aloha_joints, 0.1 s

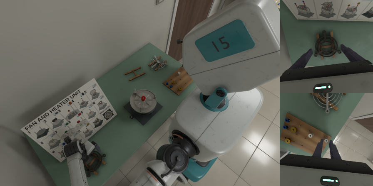R joints 94 78 -108 104 -93 76 5, 402 -430 884, 0 0 -100, 36 -93 0, 27. L joints 107 90 -123 107 -95 75 28, 352 480 872, 0 0 -100, 17 -99 0, 125. Torso joints 391. Camera 59 388 1809, 37 -37 -85, -71 -71 0
[1.863, 1.565, -2.141, 1.871, -1.653, 1.305, 0.485, 0.98, 1.634, 1.367, -1.877, 1.819, -1.617, 1.329, 0.085, 0.21, 0.391]

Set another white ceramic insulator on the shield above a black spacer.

[1.863, 1.566, -2.141, 1.871, -1.653, 1.305, 0.486, 0.98, 1.597, 1.355, -1.890, 1.809, -1.634, 1.284, 0.024, 0.21, 0.391]
